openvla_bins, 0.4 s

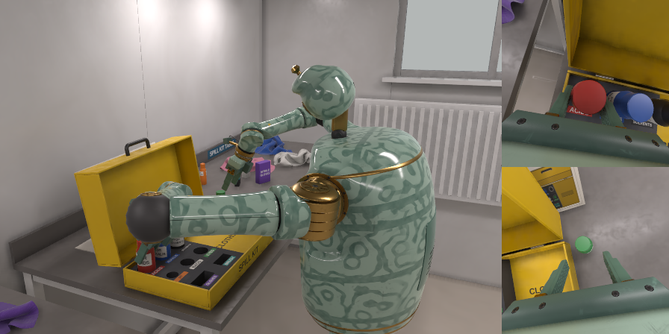R -75 61 1571, -38 82 43, 42 -26 87, 64. L -286 238 1184, -45 77 45, 40 -28 87, 47. Base. Camera 667, -1 -96 -30

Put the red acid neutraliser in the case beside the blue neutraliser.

128 128 128 128 128 128 149 128 135 131 128 128 128 71 128 128 128
